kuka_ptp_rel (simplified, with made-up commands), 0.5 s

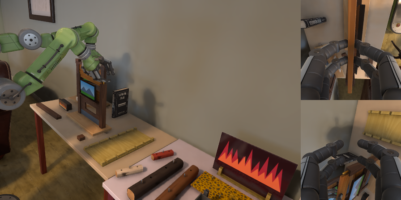R joints -6 -20 78 77 135 108 -43, 610 -189 381, 73 -10 -68, -68 -22 -70, 24, tips 18 -20 146, 18 20 147, -18 20 147, -18 -20 147. L joints -11 52 39 18 52 -137 63, 677 81 325, 2 0 -100, -100 1 -2, 5, tips 19 10 146, 18 -11 146, -18 -11 146, -18 11 146. Torso joints 641. Base. Camera 50 -963 627, 71 61 -35, 68 -73 11

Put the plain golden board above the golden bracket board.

R: PTP_REL {A1 0.00, A2 -0.06, A3 0.03, A4 0.06, A5 -0.01, A6 0.02, A7 -0.01}
R: GRIP(24.2)
L: PTP_REL {A1 -0.01, A2 -2.86, A3 -1.78, A4 2.58, A5 -2.63, A6 3.77, A7 -2.62}
L: GRIP(0.0)
